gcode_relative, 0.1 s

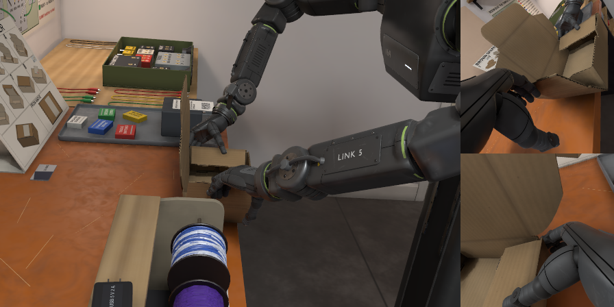R 497 -109 49, -6 84 -54, 96 -10 -27, 81, tips 21 -10 103, 17 83 106, 4 89 105, -10 90 102, -24 88 86. L 445 198 97, 23 -24 -94, -57 76 -33, 57, tips 13 -5 104, 17 -74 105, 4 -74 105, -10 -75 102, -24 -76 91. Base. Camera 535 980 563, -8 -90 -42, -99 5 9

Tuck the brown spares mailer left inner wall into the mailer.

T1 G91 G1 X0.0 Y0.0 Z0.0 A0.0 B0.0 C0.0 S67.8
T1 M100 (thumb) -1.1 0.6 -0.2
T2 G91 G1 X2.0 Y-12.4 Z0.7 A-1.1 B-0.8 C-1.5 S56.9
